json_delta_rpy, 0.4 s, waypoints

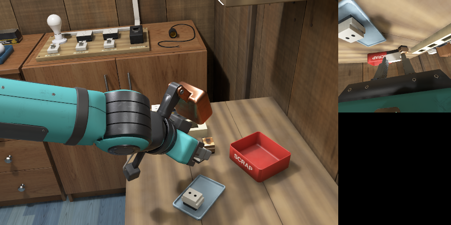R 534 -172 866, 72 -7 -69, 9 100 0, 36. Camera 137 -481 1290, 60 58 -55, 66 -75 -6

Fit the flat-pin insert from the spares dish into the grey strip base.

{"arm": {"position": {"x": 97.7, "y": 138.0, "z": 9.4}, "rotation": {"roll": 0.2, "pitch": -0.4, "yaw": -27.5}, "grip": 0.22}}
